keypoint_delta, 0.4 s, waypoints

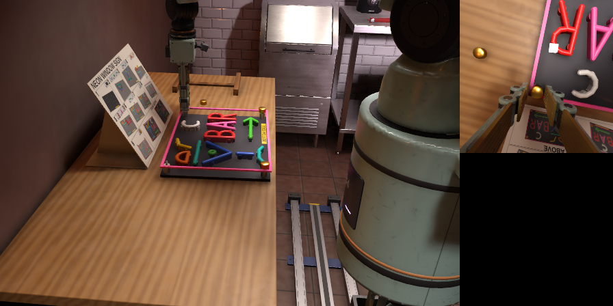R -153 625 1526, 0 100 0, 2 0 -100, 35. Base. Camera 694, 1 48 88, 100 -2 0

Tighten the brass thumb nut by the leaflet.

R500500500467500488533500512 B500500500
